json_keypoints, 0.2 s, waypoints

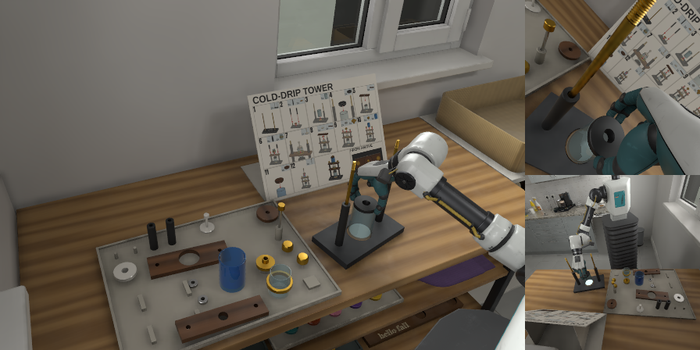R 476 -387 118, 0 0 -100, 99 -11 0, 54, tips 15 11 124, 24 80 125, 6 80 125, -10 43 56, -22 41 51. Base. Camera 62 411 825, 56 -58 -60, -70 -71 4
{"arm": {"points": [475.7, -387.2, 237.6, 439.3, -383.5, 117.4, 513.0, -391.4, 117.7], "thumb": [15.0, 10.8, 124.3], "index": [23.8, 80.1, 125.4], "middle": [6.0, 79.8, 125.4], "ring": [-10.2, 42.6, 55.8], "little": [-21.7, 41.5, 51.2]}, "base": [0.0, 0.0, 0.000]}

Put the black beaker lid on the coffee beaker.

{"arm": {"points": [475.7, -387.4, 239.9, 436.2, -383.3, 119.7, 516.2, -391.9, 120.1], "thumb": [15.0, 6.8, 124.3], "index": [23.8, 84.1, 125.4], "middle": [6.0, 83.8, 125.4], "ring": [-10.3, 42.8, 55.4], "little": [-21.0, 40.6, 52.0]}, "base": [-0.1, 0.0, 0.000]}
